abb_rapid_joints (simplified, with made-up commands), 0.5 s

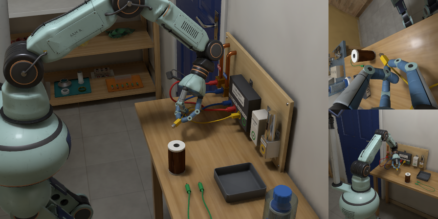R joints 6 49 77 156 -85 154, 430 -153 104, -61 -36 -71, 61 36 -71, 27, tips 0 26 111, 9 17 145, -10 17 146. Torso joints 277. Base. Camera -37 -1307 920, 28 80 -53, 93 -35 -3
MoveAbsJ [5.7,49.4,76.7,155.5,-85.1,154.0], v10, fine, tool0;
g_MoveTo 27.0;
Set_thumb [0.0,25.6,111.1];
Set_index [9.2,16.8,145.0];
Set_middle [-10.1,16.9,145.7];
Set_torso [277.2];
Set_base [0.0,0.0,0.0];

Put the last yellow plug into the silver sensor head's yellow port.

MoveAbsJ [1.8,50.4,79.1,140.4,-84.7,147.4], v150, fine, tool0;
g_MoveTo 24.5;
Set_thumb [0.0,25.7,111.0];
Set_index [5.9,15.5,143.5];
Set_middle [-7.5,16.3,144.7];
Set_base [0.0,-0.1,0.0];
